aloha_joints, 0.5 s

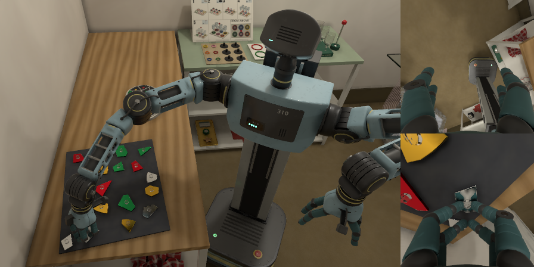R joints 89 45 -115 49 -78 58 112, 620 -447 31, 21 -7 -97, 32 95 0, 10, tips 19 -13 130, 19 13 130, -19 8 128, -19 -7 129. L joints -22 130 37 114 -53 83 -48, 405 246 285, 0 0 -100, 0 -100 0, 112, tips 19 66 131, 19 -66 131, -19 -66 131, -19 66 131. Torso joints 673. Base. Camera 919 79 995, -66 -27 -70, -41 91 4
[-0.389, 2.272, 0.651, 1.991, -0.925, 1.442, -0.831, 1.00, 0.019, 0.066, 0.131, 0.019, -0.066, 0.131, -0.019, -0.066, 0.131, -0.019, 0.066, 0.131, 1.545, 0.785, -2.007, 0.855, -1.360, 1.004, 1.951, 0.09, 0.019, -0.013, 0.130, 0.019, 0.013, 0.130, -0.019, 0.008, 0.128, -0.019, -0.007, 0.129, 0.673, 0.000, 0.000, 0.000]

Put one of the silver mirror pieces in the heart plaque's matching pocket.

[-0.387, 2.272, 0.651, 1.993, -0.925, 1.442, -0.829, 1.00, 0.019, 0.066, 0.131, 0.019, -0.066, 0.131, -0.019, -0.066, 0.131, -0.019, 0.066, 0.131, 1.656, 0.916, -2.019, 1.051, -1.412, 1.055, 1.947, 0.00, 0.019, -0.009, 0.129, 0.019, 0.007, 0.128, -0.019, 0.008, 0.128, -0.019, -0.007, 0.128, 0.673, 0.000, 0.000, 0.000]
